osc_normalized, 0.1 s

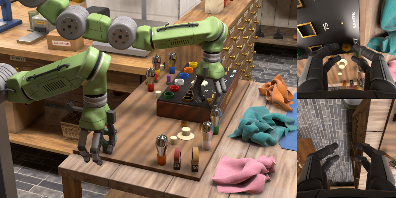R 503 -180 152, 0 0 -100, 0 100 0, 40, tips 18 -28 146, 18 28 146, -18 28 146, -18 -28 146. L 658 345 103, -1 -7 -100, 99 -16 0, 34, tips 18 24 146, 18 -26 147, -18 -22 146, -18 22 146. Base. Camera 1036 -1121 821, -34 84 -43, 93 38 0

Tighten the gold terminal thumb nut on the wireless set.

[0.000, 0.000, 0.000, 0.000, 0.000, 0.000, 0.36, 0.000, 0.000, 0.000, 0.000, 0.000, 0.000, 0.000, 0.000, 0.000, 0.000, 0.000, 0.000, 0.014, 0.000, 0.010, 0.000, 0.000, 0.181, 0.51, 0.000, 0.000, 0.000, 0.000, 0.000, 0.000, 0.000, 0.000, 0.000, 0.000, 0.000, 0.000, 0.000, 0.000, 0.000]
